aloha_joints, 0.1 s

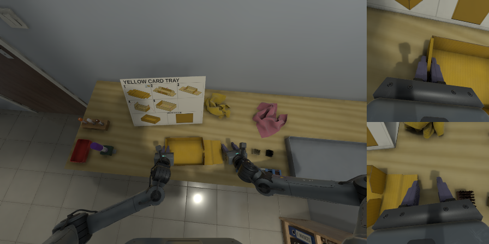R joints 43 58 -117 110 35 -41 -110, 387 -252 816, 69 12 -71, 18 -98 1, 44. L joints -1 25 -67 102 53 -49 -158, 374 96 807, 68 1 -73, 1 -100 0, 12. Torso joints 521. Base. Head 0 69. Camera 217 0 1629, 36 0 -93, 0 -100 0
[-0.011, 0.444, -1.178, 1.787, 0.922, -0.863, -2.758, 0.12, 0.758, 1.020, -2.043, 1.913, 0.606, -0.720, -1.928, 0.47, 0.521, 0.000, 0.000, 0.000, -0.001, 1.200]

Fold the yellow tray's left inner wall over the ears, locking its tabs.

[-0.017, 0.442, -1.197, 1.759, 0.941, -0.811, -2.754, 0.10, 0.732, 0.991, -2.044, 1.858, 0.617, -0.695, -1.915, 0.47, 0.521, 0.000, 0.000, 0.000, -0.001, 1.200]
